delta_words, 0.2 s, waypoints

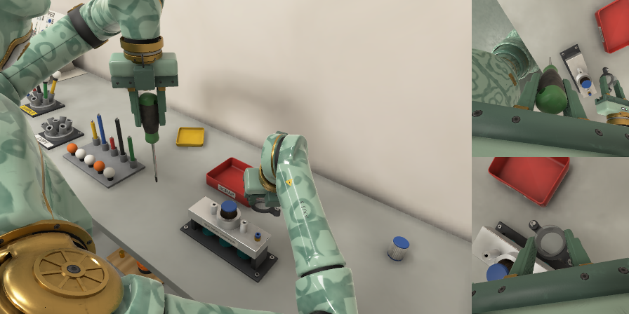R 87 505 567, -6 88 47, 99 1 11, 44. L -149 314 571, 0 100 0, 98 0 19, 33. Base. Camera 614, 3 57 82, 100 -5 0

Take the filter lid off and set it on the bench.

R right 31 down 32 away 16 cw 1 close 6 L right 0 tipaway 0 close 33 B500499500
